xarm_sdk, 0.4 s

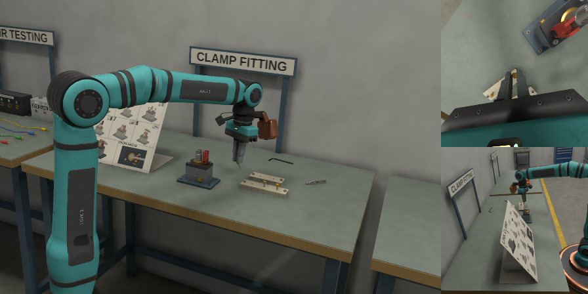R 567 -256 972, -7 3 -100, 45 89 0, 11. Camera -683 -714 1482, 87 36 -34, 40 -91 5
arm.set_servo_cartesian([567.2, -255.9, 971.7, -179.9, -4.2, 153.3])
arm.set_gripper_position(81)

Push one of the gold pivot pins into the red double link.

arm.set_servo_cartesian([541.6, -220.5, 991.5, -180.1, 16.1, 161.7])
arm.set_gripper_position(2)
